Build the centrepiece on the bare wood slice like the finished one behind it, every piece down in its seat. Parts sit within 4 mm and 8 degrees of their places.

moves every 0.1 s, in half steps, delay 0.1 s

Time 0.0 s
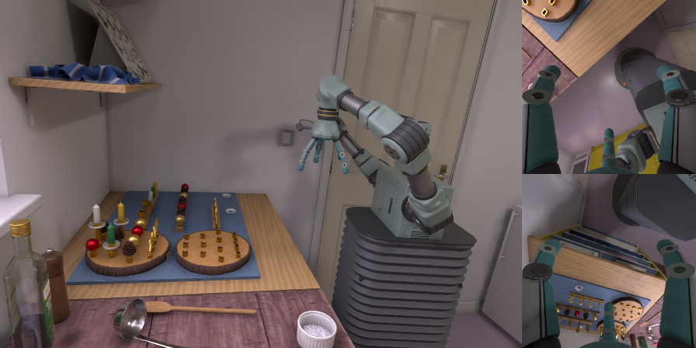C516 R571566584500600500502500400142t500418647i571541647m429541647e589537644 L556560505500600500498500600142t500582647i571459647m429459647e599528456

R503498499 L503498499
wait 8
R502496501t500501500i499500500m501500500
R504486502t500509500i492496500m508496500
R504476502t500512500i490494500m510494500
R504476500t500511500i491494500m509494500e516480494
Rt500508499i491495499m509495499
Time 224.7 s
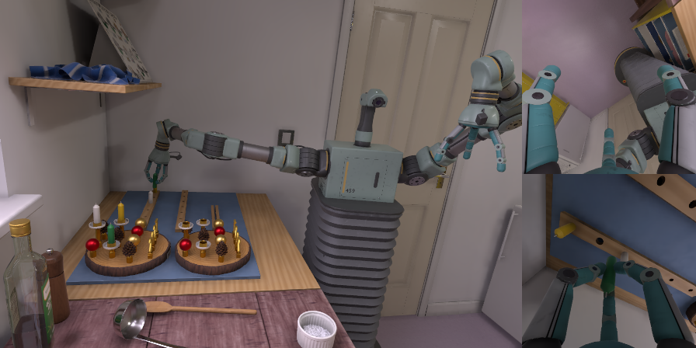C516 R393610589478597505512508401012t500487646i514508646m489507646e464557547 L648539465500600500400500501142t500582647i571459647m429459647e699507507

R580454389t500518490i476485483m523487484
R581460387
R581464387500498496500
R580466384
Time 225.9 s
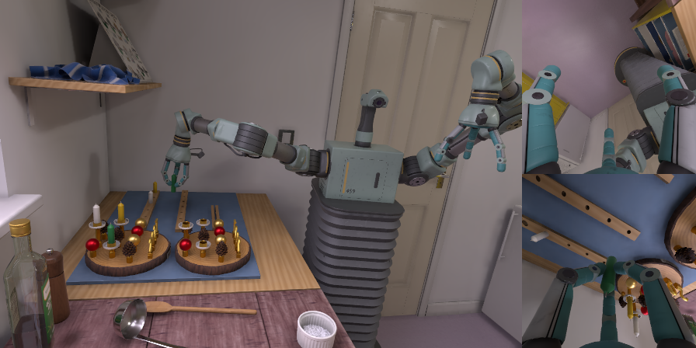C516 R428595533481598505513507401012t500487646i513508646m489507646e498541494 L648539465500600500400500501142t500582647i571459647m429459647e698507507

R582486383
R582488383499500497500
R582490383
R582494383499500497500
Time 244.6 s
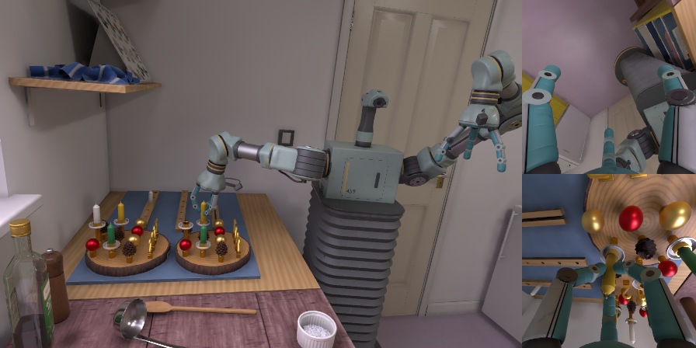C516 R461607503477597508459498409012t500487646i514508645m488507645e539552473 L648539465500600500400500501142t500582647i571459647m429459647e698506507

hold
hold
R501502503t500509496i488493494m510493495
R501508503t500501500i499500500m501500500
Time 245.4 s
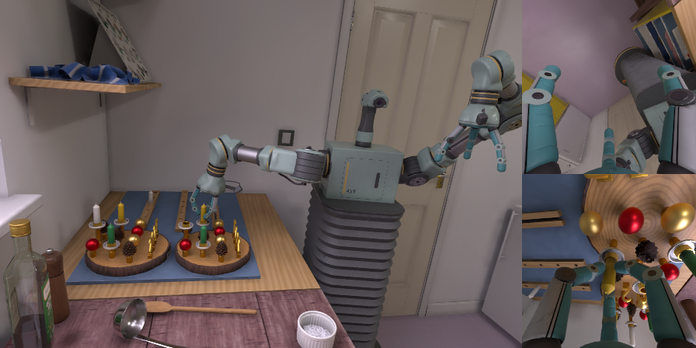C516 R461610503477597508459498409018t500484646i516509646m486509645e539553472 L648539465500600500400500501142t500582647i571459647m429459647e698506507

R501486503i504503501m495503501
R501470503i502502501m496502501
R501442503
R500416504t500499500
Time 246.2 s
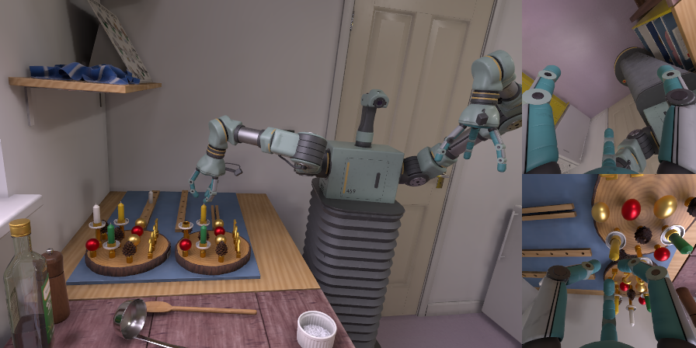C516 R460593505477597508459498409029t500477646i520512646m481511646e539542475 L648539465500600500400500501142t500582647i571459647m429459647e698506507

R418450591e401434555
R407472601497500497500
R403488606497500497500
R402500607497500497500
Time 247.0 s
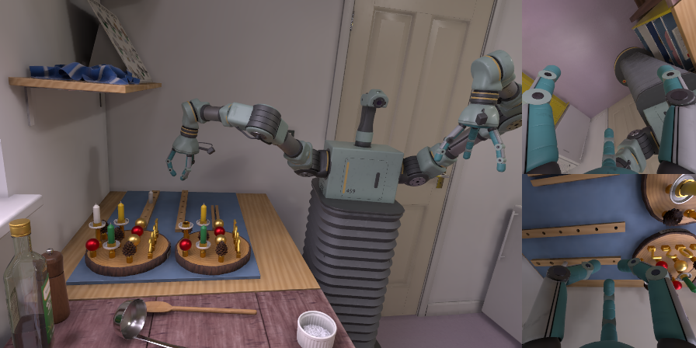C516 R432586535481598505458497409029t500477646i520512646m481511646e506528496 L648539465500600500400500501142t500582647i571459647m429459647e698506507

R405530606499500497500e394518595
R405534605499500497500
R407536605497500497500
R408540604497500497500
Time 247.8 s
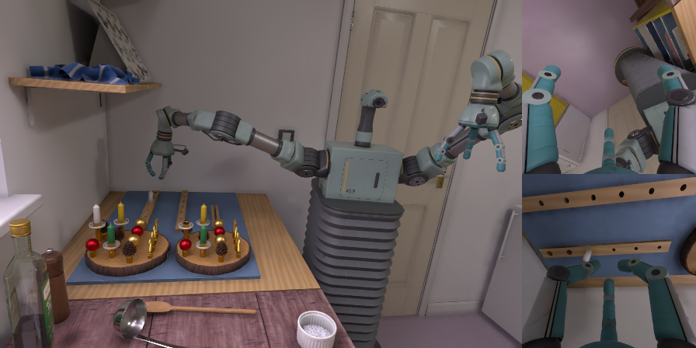C516 R402599568486599503459497409029t500477646i520512646m481511646e474537531 L648539465500600500400500501142t500582647i571459647m429459647e698507507

R428564582498500499500
R442566566498500499500
R464560541
R482552521
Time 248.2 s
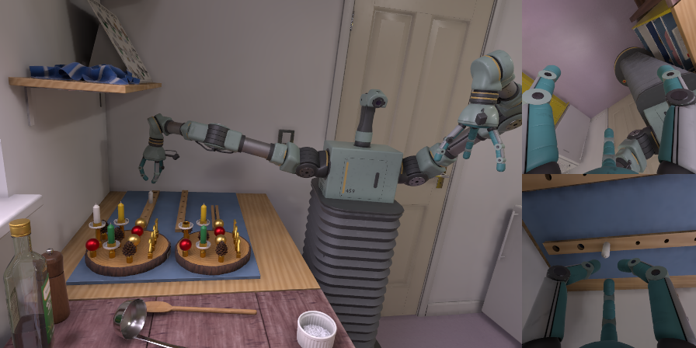C516 R391609582488599502458497409029t500477646i520512646m481511646e464551553 L648539465500600500400500501142t500582647i571459647m429459647e698507507

R495534506
R499520502
R501510503
R503506503
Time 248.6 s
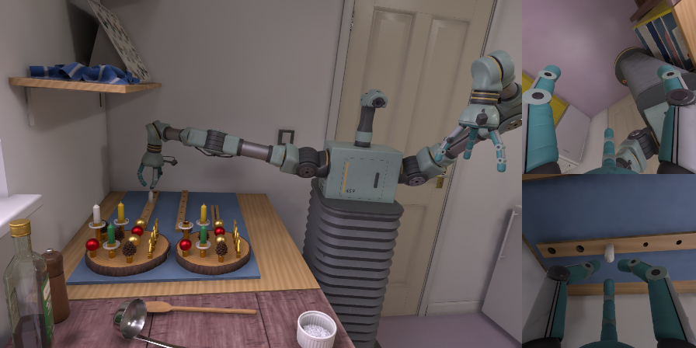C516 R389615583488599502458496409029t500477646i520512646m481511646e463558559 L648539465500600500400500501142t500582647i571459647m429459647e698507507

hold
hold
hold
hold
hold
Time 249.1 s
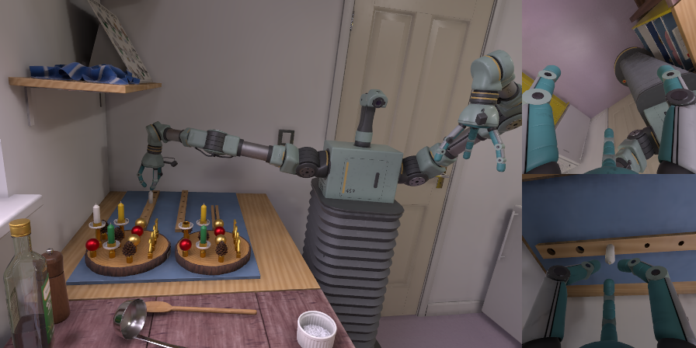C516 R389616583487599502458496409029t500477646i520512646m481511646e463558559 L648539465500600500400500501142t500582647i571459647m429459647e698507507

hold
R504496502
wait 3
R504504502
R504514502
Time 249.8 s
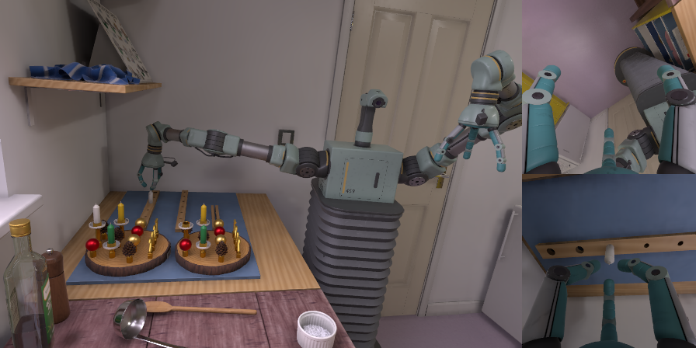C516 R389616583487599502458496409029t500477646i520512646m481511646e463558558 L648539465500600500400500501142t500582647i571459647m429459647e698507507

R504534502
R504550502499498497500
R504562502
R503562503
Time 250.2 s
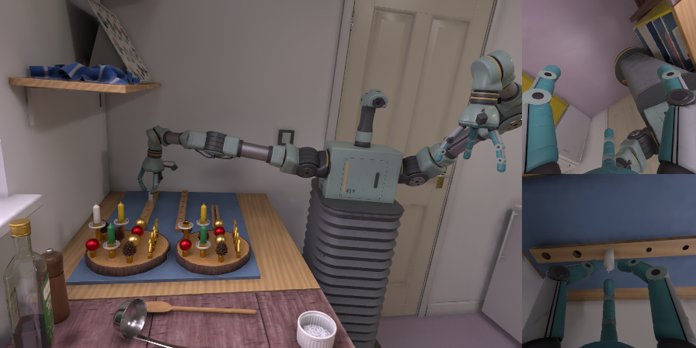C516 R390621583488599502459497409029t500477646i520512646m481511646e463559558 L648539465500600500400500501142t500582647i571459647m429459647e698507507

R503552503
R503536503
R504520502
hold
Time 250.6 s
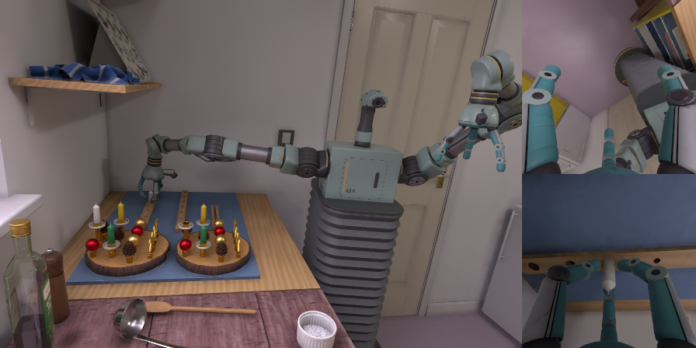C516 R390630583489599501459497409029t500477646i520512646m481511646e462563559 L648539465500600500400500501142t500582647i571459647m429459647e698507507

hold
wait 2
Rt500504500i496498500m503498500
hold
Rt500504500i496497500m503498500
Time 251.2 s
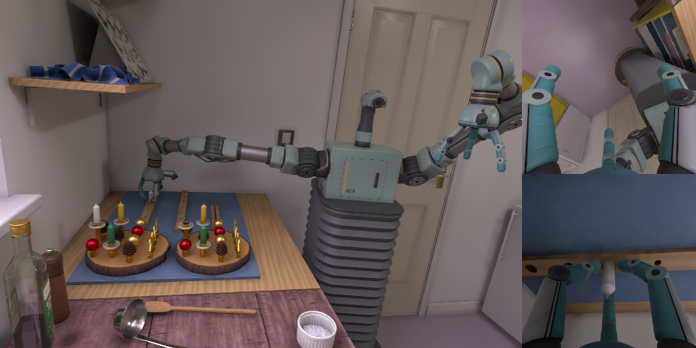C516 R390631583489599501459497409028t500478646i519511647m481511646e462563559 L648539465500600500400500501142t500582647i571459647m429459647e698507507

Rt500504500i496497500m504498500
Rt500504500i496497500
Rt500504500i496498500m504498500
Rt500504500i495498500m504498500
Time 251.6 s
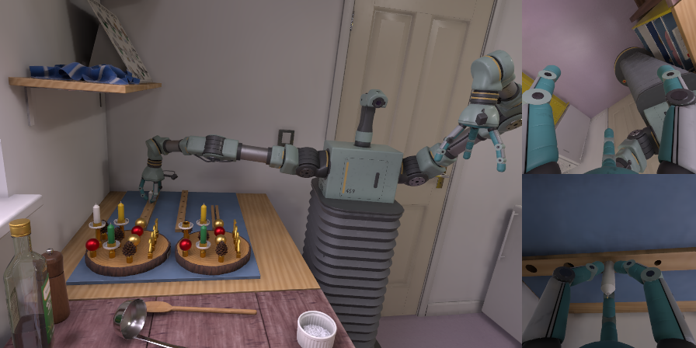C516 R390631583489599501459497409017t500484646i514508647m485509646e462563559 L648539465500600500400500501142t500582647i571459647m429459647e698507507

Rt500503499i495497498m504497498
Rt500510495i486492491m513492492
Rt500516490i478487484m521488485
R501492503t500518489i477487483m523487484
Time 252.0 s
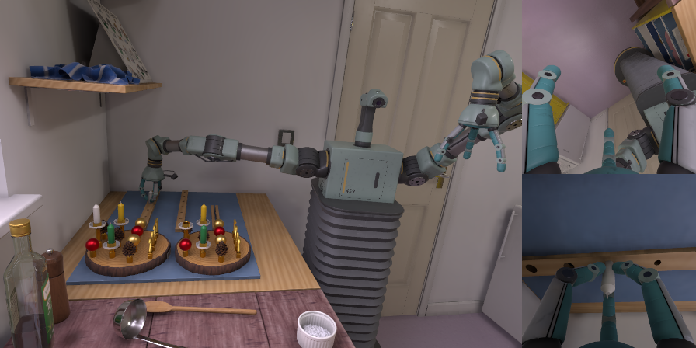C516 R390631583489599501459497409013t500486646i512507646m487507646e462563559 L648539465500600500400500501142t500582647i571459647m429459647e698507507

R501482503t500517490i478487484m522488485
R504466502
R504450500
R511430490
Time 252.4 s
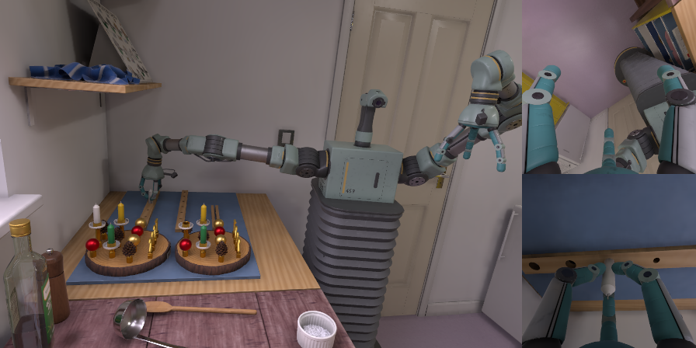C516 R390628583489599501459497409012t500486645i512506646m487507646e462563559 L648539465500600500400500501142t500582647i571459647m429459647e698507507

R521412472
R536402448e525410424
R552404427
R564412410
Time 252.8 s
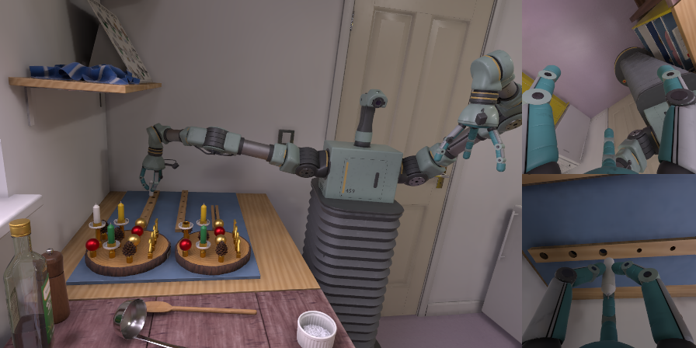C516 R392615578488599501459496409012t500486645i512506646m487507646e464555553 L648539465500600500400500501142t500582647i571459647m429459647e698507507

R571424400501500498500
R573432395
R575440391500500496500
R577446390
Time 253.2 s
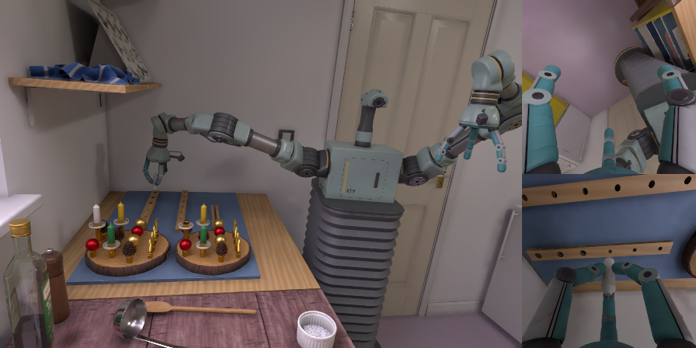C516 R402603562488599502459497409012t500486645i512506646m487507646e472540534 L648539465500600500400500501142t500582647i571459647m429459647e699507507

R578450388
R578452388
R579456386499500497500e581466411
R579458386500500496500
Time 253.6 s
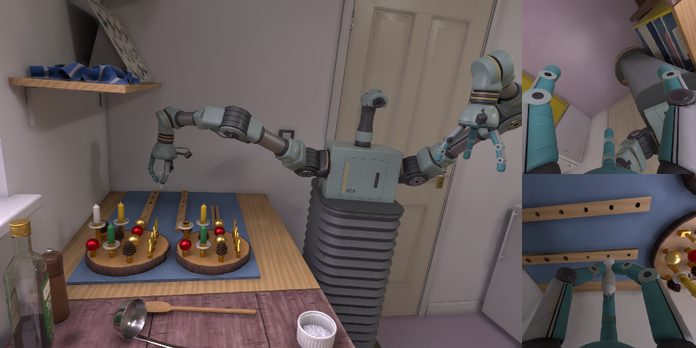C516 R414596543489599501459497409012t500486645i512506646m487507646e483532518 L648539465500600500400500501142t500582647i571459647m429459647e698507507

R580462384
R580466384
R580470384499500497500
R580472384499500497500
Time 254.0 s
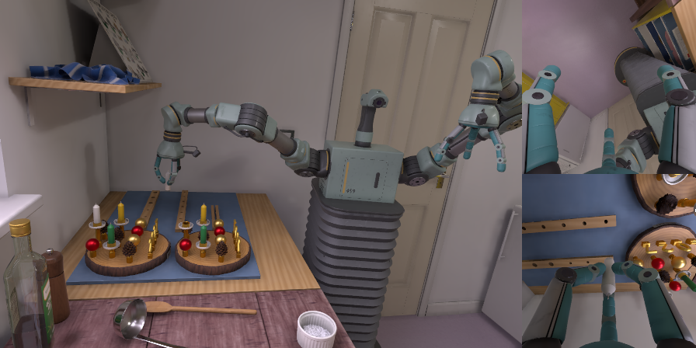C516 R426590525491600501459497409012t500486645i512506646m487507646e496528504 L648539465500600500400500501142t500582647i571459647m429459647e698507507

R581474383e587500438
R581478383499500497500e585504442
R581482383499500497500e583508445
R579492386e577516449
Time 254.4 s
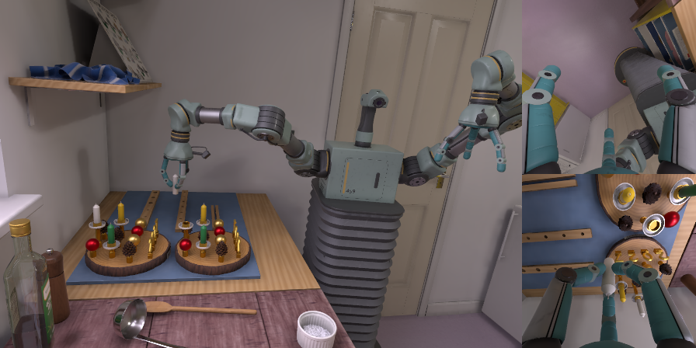C516 R438587505492600501459498409012t500486645i512506646m487507646e510528493 L648539465500600500400500501142t500582647i571459647m429459647e698507507

R574502393499500497500
R561516411
R545530439
R526538466
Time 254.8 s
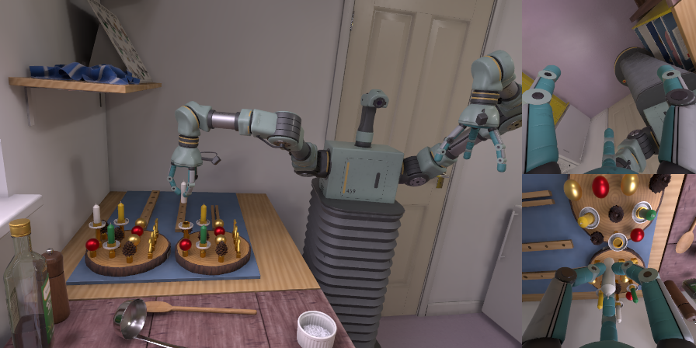C516 R448588488493600501459498409012t500486645i512506646m487507646e521531486 L648539465500600500400500501142t500582647i571459647m429459647e698507507

R513540486
R506534496
R504524502
R503514503
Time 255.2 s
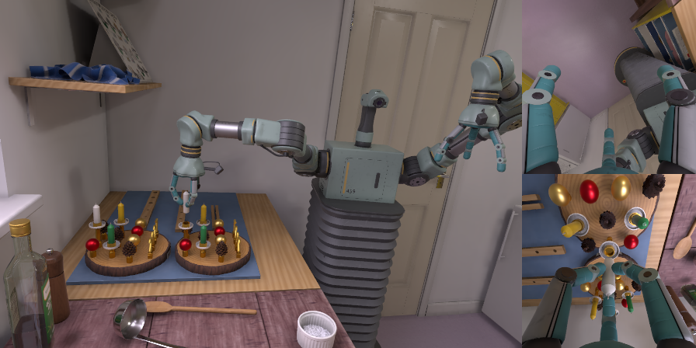C516 R450594485493600501459498409012t500486645i512506646m487507646e524536482 L648539465500600500400500501142t500582647i571459647m429459647e698506507

R501508503
hold
R501500503
hold
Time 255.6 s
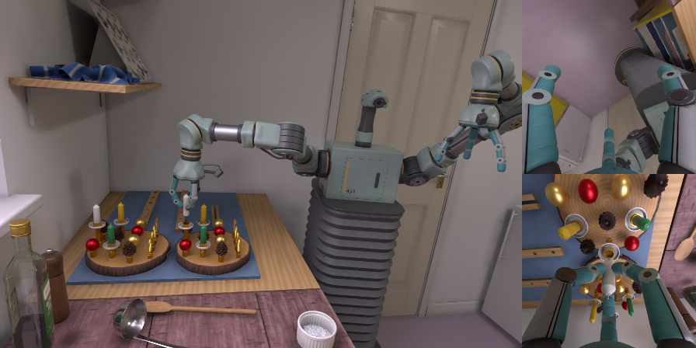C516 R450596485493600501459498409012t500486645i512506646m487507646e524537481 L648539465500600500400500501142t500582647i571459647m429459647e698506507

Ri479487485m523489485
hold
hold
R503506503
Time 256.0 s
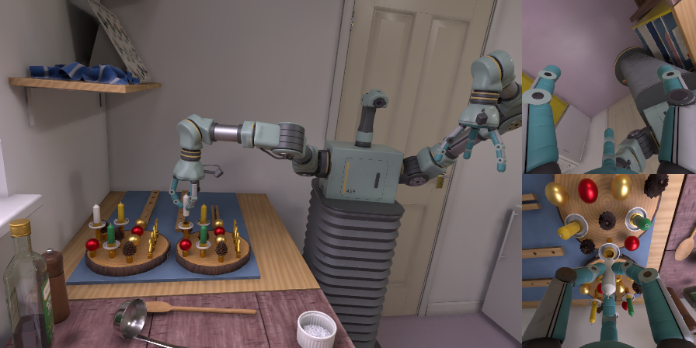C516 R450596485493600501459498409012t500486645i512506646m488507646e524537481 L648539465500600500400500501142t500582647i571459647m429459647e698506507

R503516503
R503530503
R502536501
R502536501
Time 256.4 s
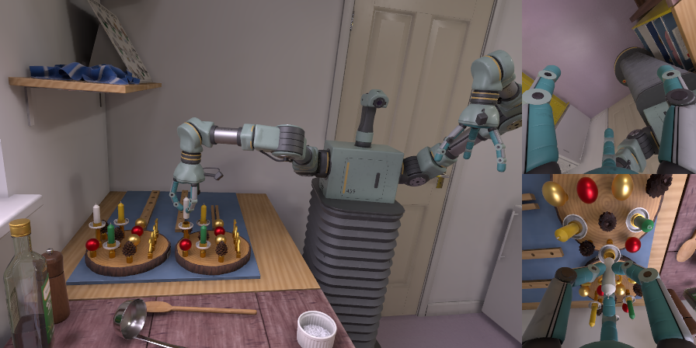C516 R450599485493600501459498409012t500486645i512506646m488507646e524539481 L648539465500600500400500501142t500582647i571459647m429459647e698506507

R501528503
R501516503e500512496
Re501504498
R503500503
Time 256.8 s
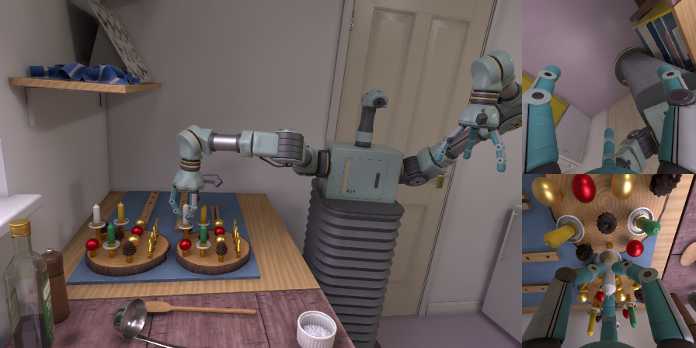C516 R450604485493600501459498409012t500486645i512506646m488507646e524542479 L648539465500600500400500501142t500582647i571459647m429459647e698506507

hold
hold
hold
R502502501t500513493i483490489m517491489
R502506501t500504498i494496497m506497497
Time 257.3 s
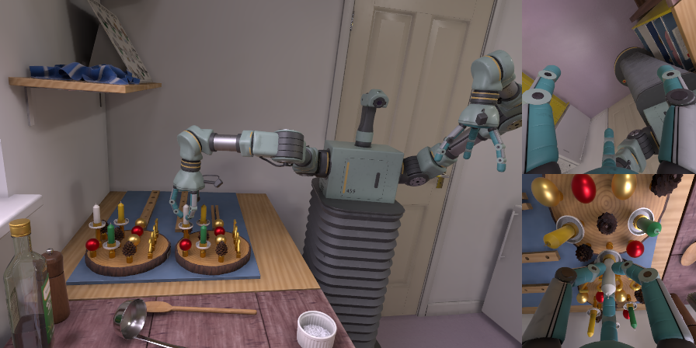C516 R450604485493600501459498409012t500486645i512506646m488507646e524542479 L648539465500600500400500501142t500582647i571459647m429459647e698506507

R501508503t500499500i501500500m499500500
R501508503t500498500i502501500m498501500
Rt500497500i502502500m498502500
R503498503t500496500i503502500m497502500
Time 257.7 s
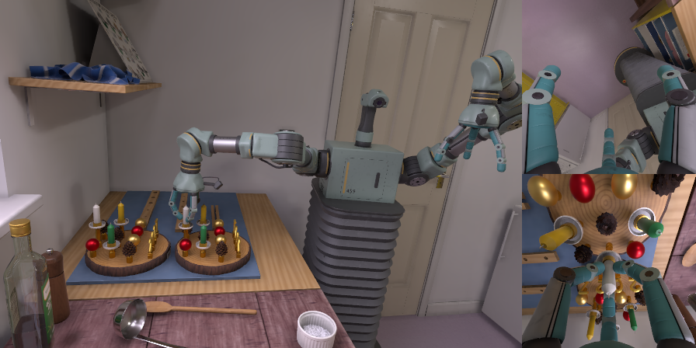C516 R450606485493600501459498409017t500484646i514507646m485508646e524543479 L648539465500600500400500501142t500582647i571459647m429459647e698506507

R503486503t500487500i511507500m490506500
R503468503t500480500i518510500m483510500
R502436501t500475500i523513500m478513500
R504406502t500481500i518511500m482510500
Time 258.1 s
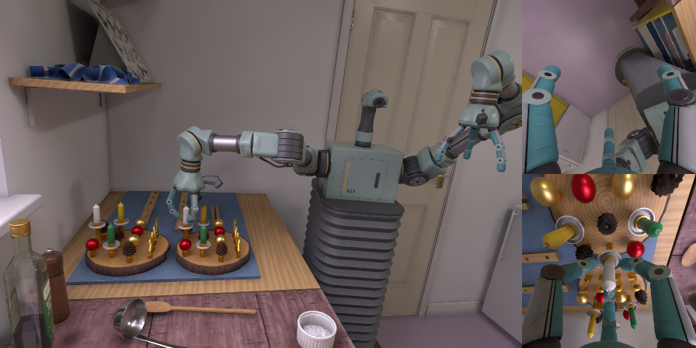C516 R450604485493600501459498409047t500467646i527515647m474516646e524543479 L648539465500600500400500501142t500582647i571459647m429459647e698506507

R512378503
R524364506501500498500e517414536
R545362511e534408537
R568368515500500496500
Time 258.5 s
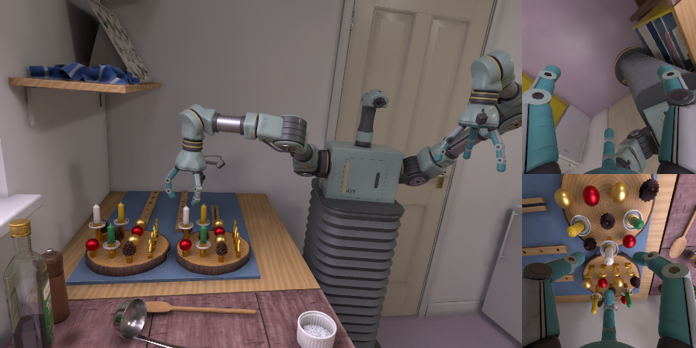C516 R452586485494600501459498409078t500452646i541524646m460523646e525532483 L648539465500600500400500501142t500582647i571459647m429459647e698506507

R590380520500500496500
R607394521501500494500
R618414524501500494500
R621432523500500491500
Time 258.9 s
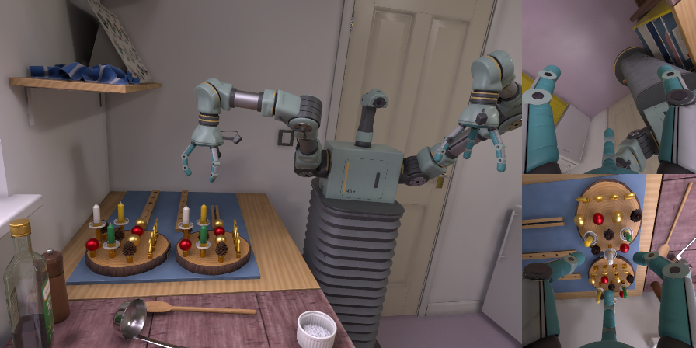C516 R466568488496600501459499409079t500452646i541524646m459524646e536519488 L648539465500600500400500501142t500582647i571459647m429459647e698506507

R608456522e591464521
R588480519501500494500e575478514
R558504513
R529518509
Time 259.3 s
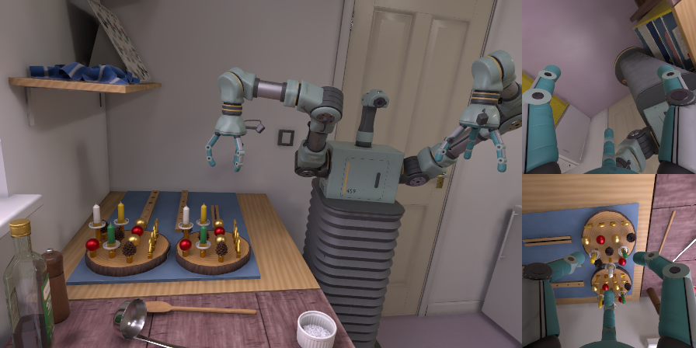C516 R483561490499600500459500409079t500452646i541524646m459524646e551512492 L648539465500600500400500501142t500582647i571459647m429459647e698506507

R509522504
R501518503
R501512503
hold
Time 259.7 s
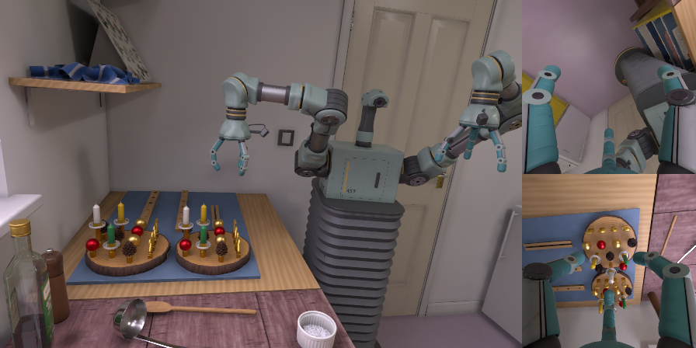C516 R485565491500600501459501409079t500452646i541524646m459524646e554513490 L648539465500600500400500501142t500582647i571459647m429459647e698506507

hold
R501498503
hold
hold
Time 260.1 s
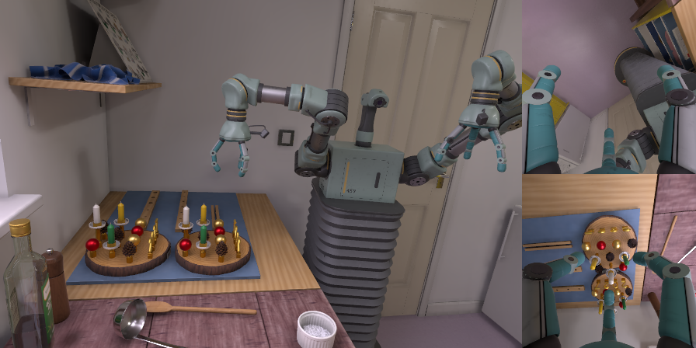C516 R485565491500600501459501409079t500452646i541524646m459524646e555513490 L648539465500600500400500501142t500582647i571459647m429459647e699506507

hold
hold
R498498504
hold
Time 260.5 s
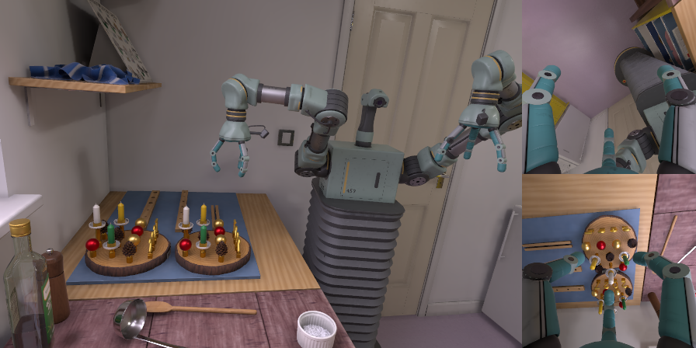C516 R485565491500600501459501409079t500452646i541524646m459524646e554513490 L648539465500600500400500501142t500582647i571459647m429459647e699506507

R498498504
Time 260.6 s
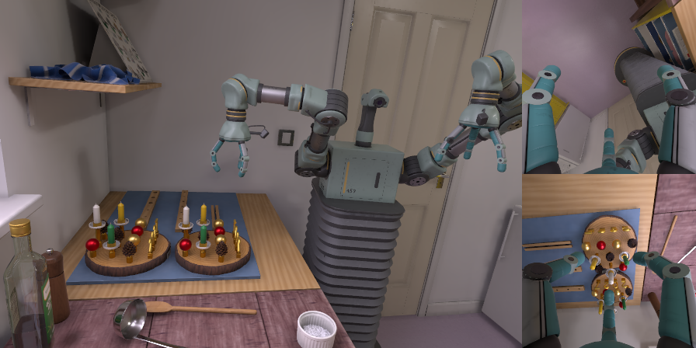C516 R485565491500600501459501409079t500452646i541524646m459524646e554513490 L648539465500600500400500501142t500582647i571459647m429459647e699506507

hold
hold
hold
hold
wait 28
done
